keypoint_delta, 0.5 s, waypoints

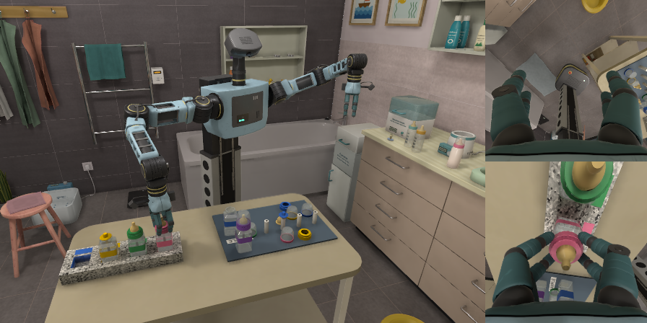R -274 633 841, 0 100 0, -48 0 88, 32, tips 19 -24 131, 19 25 131, -19 24 131, -19 -24 131. L 503 388 1403, 0 100 0, -30 0 -95, 112, tips 19 66 131, 19 -66 131, -19 -66 131, -19 66 131. Base. Camera 757, 0 42 91, 100 0 0

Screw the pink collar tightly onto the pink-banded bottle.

R499501500446501522554501478t500507498i500488496m500488496r500512496 L500500500 B500500500
